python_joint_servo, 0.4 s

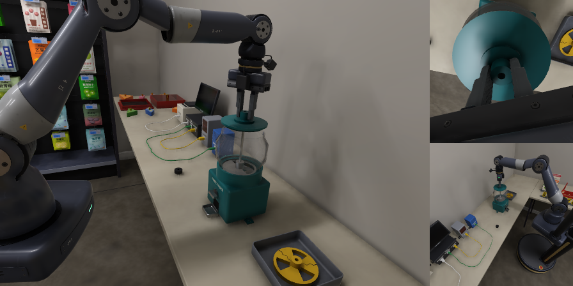R joints -20 45 43 1 91 -30, 600 202 325, 0 1 -100, 77 -64 -1, 26. Torso joints 590. Camera 439 -480 518, 10 92 -39, 99 -9 5
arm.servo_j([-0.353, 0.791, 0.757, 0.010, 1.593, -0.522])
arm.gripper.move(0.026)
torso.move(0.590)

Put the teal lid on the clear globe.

arm.servo_j([-0.354, 0.794, 0.783, 0.010, 1.565, -0.522])
arm.gripper.move(0.018)
